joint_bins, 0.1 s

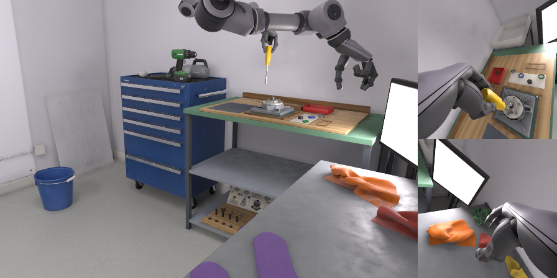R joints -21 28 114 11 -56 26, 380 -400 1120, 0 0 -100, 99 -17 0, 57, tips 15 11 124, 24 83 126, 5 83 125, -11 40 66, -27 37 60. L joints -30 51 126 20 -55 41, 375 412 1198, 0 -1 -100, -100 -10 0, 21, tips 15 -25 124, 22 -61 125, 5 -62 125, -12 -43 55, -28 -40 51. Torso joints 795. Base. Camera -189 -1333 1243, 14 95 -29, 99 -14 1

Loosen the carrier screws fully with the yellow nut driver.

128 128 128 128 128 128 152 128 128 128 128 128 128 128 128 128 128 128 128 128 128 128 140 125 114 141 131 109 16 128 128 128 128 128 128 128 128 128 128 128 128 128 128 128 128 128 128 128
